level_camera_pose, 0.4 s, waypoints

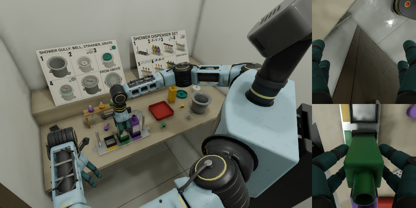R -136 686 576, 0 100 -1, -49 1 87, 41, tips 19 -29 130, 19 29 131, -19 29 131, -19 -29 131. L -250 650 303, 0 100 0, 96 0 -27, 112, tips 19 66 131, 19 -66 131, -19 -66 131, -19 66 131. Base. Camera 778, 4 66 75, 100 -6 0
R466672394500600499451501587041t500500500i500500500m500500500r500500500 L437662326500600500596500473112t500500500i500500500m500500500r500500500 B500500500

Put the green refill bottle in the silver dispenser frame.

R474654403500600500454500589059t500491500i500509500m500509500r500491500 L438662326
